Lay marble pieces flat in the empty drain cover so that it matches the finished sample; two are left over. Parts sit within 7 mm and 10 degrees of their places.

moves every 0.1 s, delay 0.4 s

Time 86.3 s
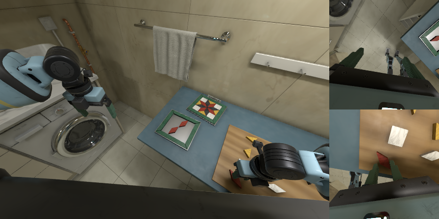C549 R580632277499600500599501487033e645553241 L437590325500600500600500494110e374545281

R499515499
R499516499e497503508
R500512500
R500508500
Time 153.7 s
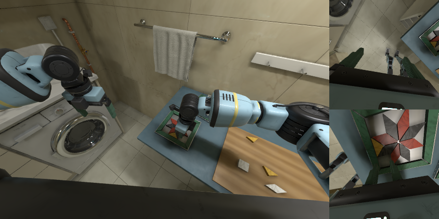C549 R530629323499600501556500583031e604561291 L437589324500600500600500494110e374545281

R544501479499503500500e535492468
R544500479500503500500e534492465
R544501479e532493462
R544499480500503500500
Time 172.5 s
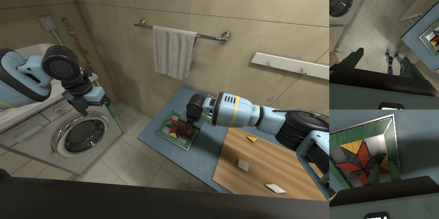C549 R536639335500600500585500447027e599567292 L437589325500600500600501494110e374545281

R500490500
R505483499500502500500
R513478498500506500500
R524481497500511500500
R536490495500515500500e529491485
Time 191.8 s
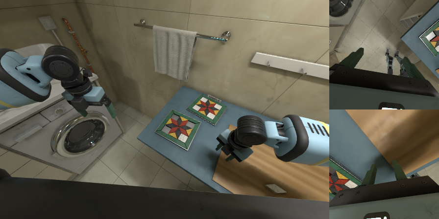C549 R574630296500600501547501412045e640557253 L437589325500600500600500494110e374545281

R543500473500513500500
R543500473500514500500
R543500473499514500500
R544500473499514499500
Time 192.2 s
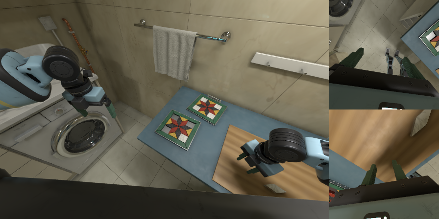C549 R593630284500600501527501404045e647551230 L437589325500600500600500494110e374545281

R544500474500514499500e494485456
R543500474500514500500
R543500474500514500500
R544500473500514500500
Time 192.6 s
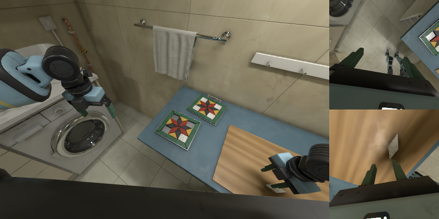C549 R612630272500600501506501400045e647542209 L437589325500600500600500494110e374545281

R544500473500514500500
R543500473500514500500e490493477
R543500473500514500500e490496478
R544500473500514499500e492496484
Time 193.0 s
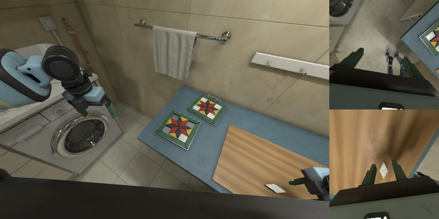C549 R632630261500600501485501401045e643536192 L437589325500600500600500494110e374545281

R543500473499514499500e493497486
R543500473500514500500
R541501475500513500500
R539502476500512499500
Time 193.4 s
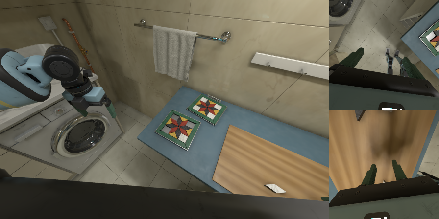C549 R653630247500600501461501408045e639533183 L437589324500600500600500494110e374545281

R531504481500510500500
R521506487500507500500
R511506494
R504503498
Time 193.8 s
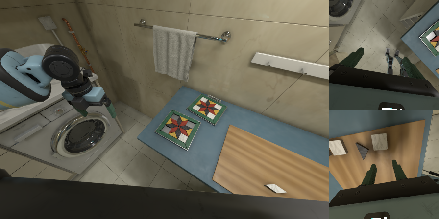C549 R672630236501600501444501417045e637532180 L437589324500600500600500494110e374545281

hold
hold
hold
R500500500500501500500
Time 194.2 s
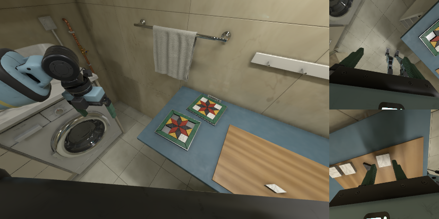C549 R678632232501600501439501421045e638534181 L437589324500600500600500494110e374545281

hold
hold
R500506500500500500508
R500513501
R500514501e504507506
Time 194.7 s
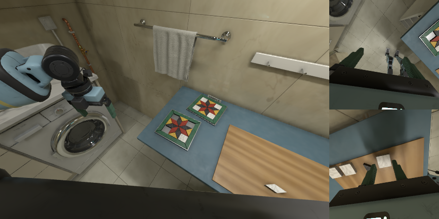C549 R678632232501600501438501422045e638534181 L437589324500600500600501494110e374545281

R500511500e502508502
R500507500e502504503
R500505500e501501502
hold
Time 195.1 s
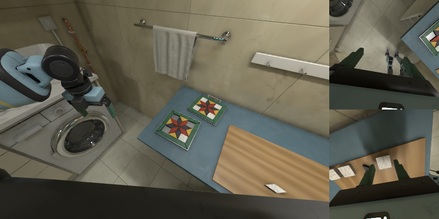C549 R678636233501600501438501422053e639535183 L437589325500600500600500494110e374545281

hold
hold
R499500500500500500485
hold
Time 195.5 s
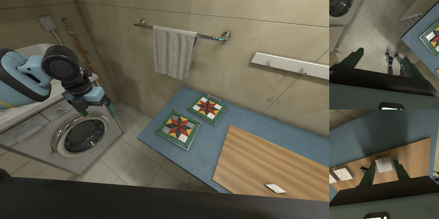C549 R678639233501600501438501422053e640537184 L437589325500600500600500494110e374545281

R500500500
hold
R500496500
R500488500500500500494
R496482503499499500500
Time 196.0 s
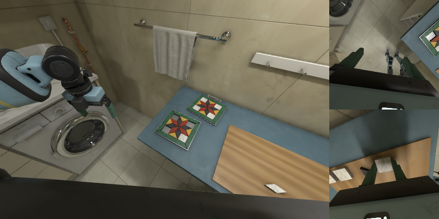C549 R678639233501600501438501422042e640536183 L437589325500600500600500494110e374545281

R488478508499497500500
R476482515500493501500
R464491522500490501500e498496497
R458498526500488500500
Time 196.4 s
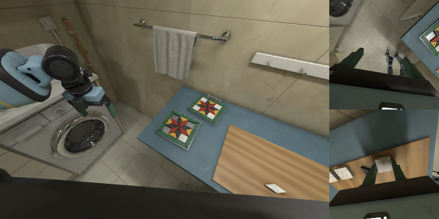C549 R677635233501600501438501421042e639535182 L437589325499600500600501494110e374545281

R456500528500488500500
R455501528500488501500
R455500528500487500500e507505513
R456500527500487500500e508508516
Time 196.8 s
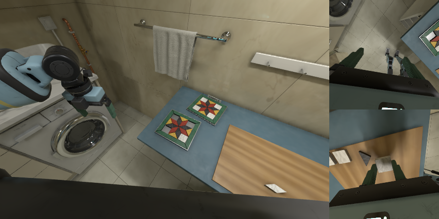C549 R663629242501600501450501413042e638532181 L437589325499600500600501494110e374545281

R456500528501488501500e509510520
R456500527500488501500
R456500528500488500500
R456500527500488500500
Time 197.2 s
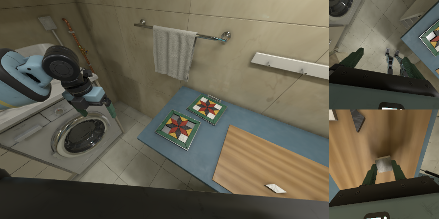C549 R645629252501600500465501406042e641534188 L437589324499600500600501494110e374545281

R455500527500487500500
R455500527500487501500
R456500527500488501500
R456500528501488500500
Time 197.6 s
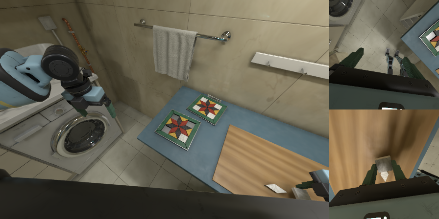C549 R626629265500600501483501401042e646539201 L437589324499600500600501494110e374545281

R456500528501488500500
R456500527500488500500e493518554
R456500527500487500500
R456500528500487500500
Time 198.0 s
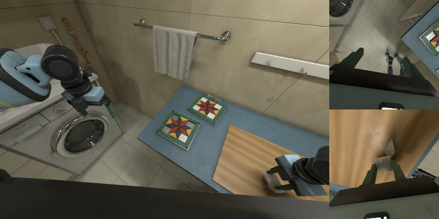C549 R604629278500600501505501400042e648547220 L437589324499600500600501494110e374545281

R456500527500488500500
R456499528501488500500
R455500527500488500500e472510550
R455500527500488501500e469508547
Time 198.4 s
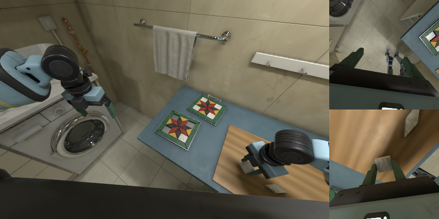C549 R587629289500600501522501402042e644555244 L437589324499600500600501494110e374545281

R456500527500488501500e467507543
R456500527500487500500
R456500527501487500500
R456500527501488500500
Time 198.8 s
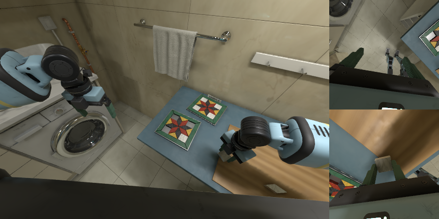C549 R567629301500600501540500408042e632560267 L437589325499600500600501494110e374545281

R456499527500488500500
R456499527500488500500e457500528
R456500528501488500500e455498525
R455500528501487501500e454499522
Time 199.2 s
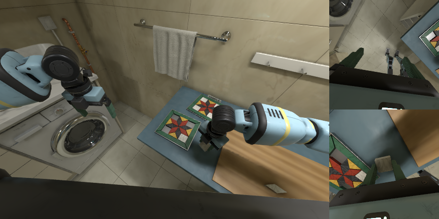C549 R547630313500600501557501418042e615563283 L437589324499600500600501494110e374545281

R456500527500487501500
R458502526500488500500
R461504524501490500500
R469507519501492500500
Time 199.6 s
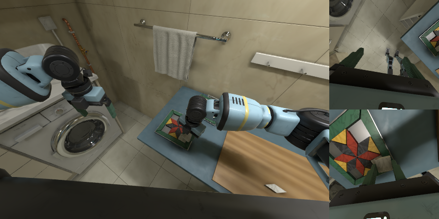C549 R525630327500600500573500431042e595564295 L437589325499600500600501494110e374545281

R479508513501494500500
R489506507501496500500
R497503503
hold
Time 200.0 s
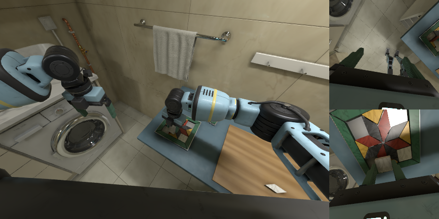C549 R510631336500600500582500443042e575565300 L437589325499600500600501494110e374545281

hold
hold
hold
R499504499
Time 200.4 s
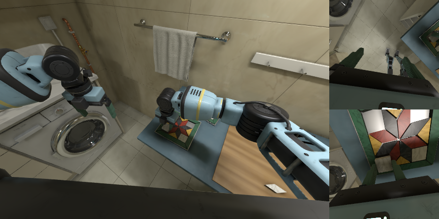C549 R505633339500600501585501447042e572566300 L437589325499600500600501494110e374545281

R499508499499500501500
R499509500
R500507501
R500506500
R500505500
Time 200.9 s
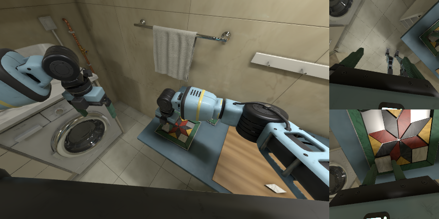C549 R505635338499600500585501447042e571567300 L437589325500600500600500494110e374545281

R499504500
R500504500
R500502500
hold
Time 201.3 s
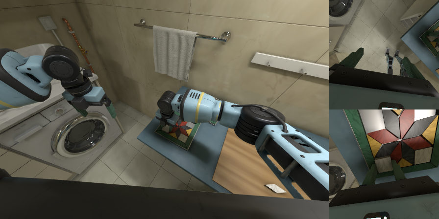C549 R505638339499600500585501447042e571568299 L437589325500600500600501494110e374545281

hold
R500500500500500500510
R500500500500500500503
R500496500e500494502
R500490500
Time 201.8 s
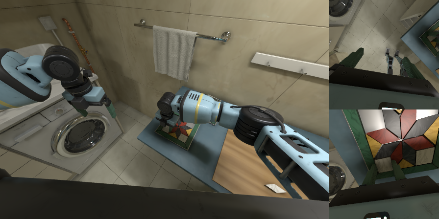C549 R505639339499600500585501447042e570569299 L437589325500600500600501494110e374545281

R505483498
R514478494
R526481490
R538491484500501500500
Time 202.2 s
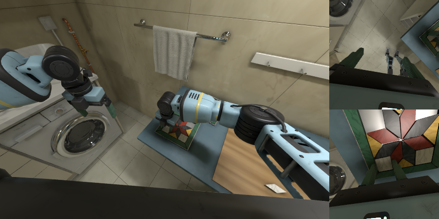C549 R505637339499600500585501447045e571567300 L437589325500600500600500494110e374545281

R545498481
R547500481e547495486
R547500481
R546500480
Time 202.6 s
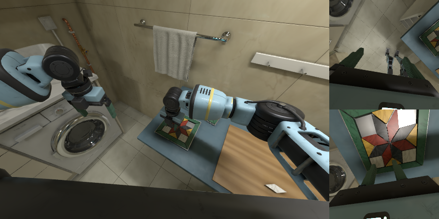C549 R516629334499600501584501446045e585564298 L437589325500600500600500494110e374545281

R546501480499501500500
R547500481
R547500481e539492472
R547500480500501499500
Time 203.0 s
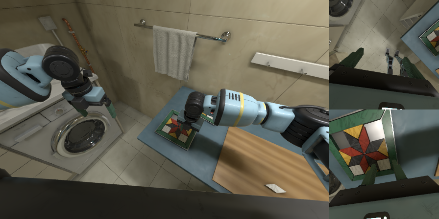C549 R536629326499600501584501446045e605562290 L437589325500600500600500494110e374545281

R546500480
R546500481
R546500481
R547500480499501500500
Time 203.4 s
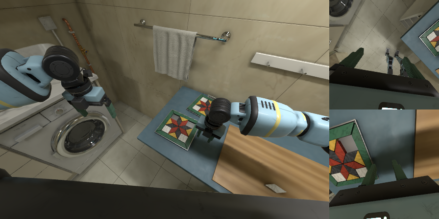C549 R557629317499600501583501445045e623560277 L437589325500600500600500494110e374545281

R547500480e525488460
R546500481
R546500481
R547500481500501500500
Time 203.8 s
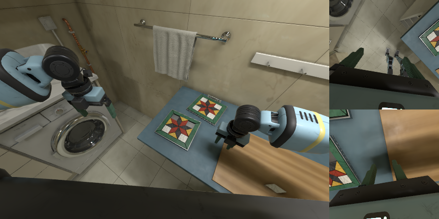C549 R578629308499600501583501444045e637557260 L437589325500600500600500494110e374545281

R547500480
R546500480
R546500481
R547500481500501499500
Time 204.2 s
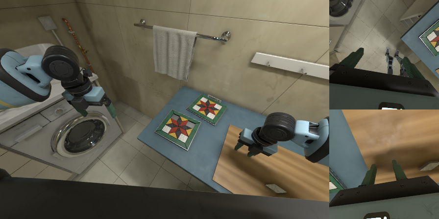C549 R599629300499600501582501443045e645552241 L437589324500600500600500494110e374545281

R547500481
R546500481
R547500480500501500500
R547500480
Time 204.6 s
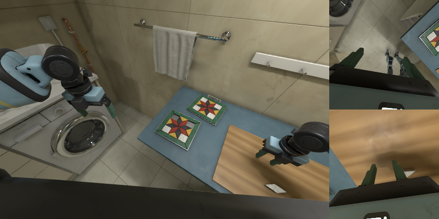C549 R622629290500600501582501443045e648548224 L437589324500600500600500494110e374545281

R547500481e499496478
R546500481
R546500481500501500500
R547500480
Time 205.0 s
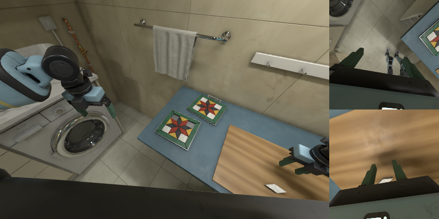C549 R642629281500600501581501442045e648543211 L437589325500600500600500494110e374545281

R547500481
R546500481
R546500481500501499500
R547500480
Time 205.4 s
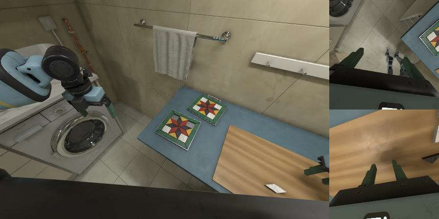C549 R660629274499600502581501441045e647542204 L437589325500600500600500494110e374545281

R545501481e501504504
R541502483e502506508
R533504487e502505510
R522506491e502505509
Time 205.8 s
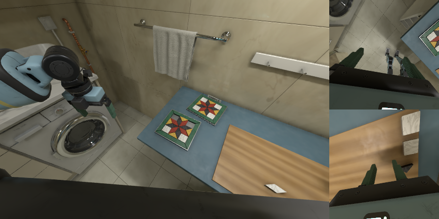C549 R684629264500600502580501440045e647541204 L437589325500600500600500494110e374545281

R512505495
R505502498500501500500
hold
hold
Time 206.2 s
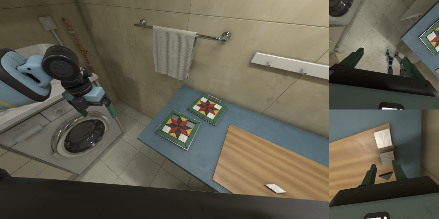C549 R696631259500600502580501441045e647544207 L437589325500600500600500494110e374545281

hold
hold
R499507500499500500508
R499514501
R500514501
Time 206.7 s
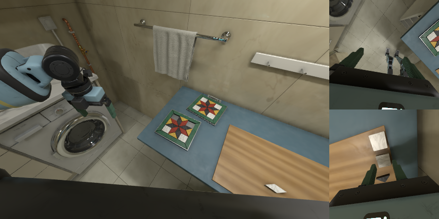C549 R697632259500600502580501440045e647544208 L437589325500600500600501494110e374545281

R500511500
R500508500
R500505500
hold
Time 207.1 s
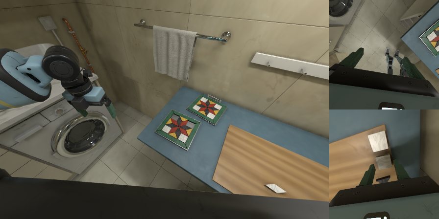C549 R697636259500600501580501440053e648545211 L437589325500600500600501494110e374545281

hold
hold
R500500500500500499485
hold
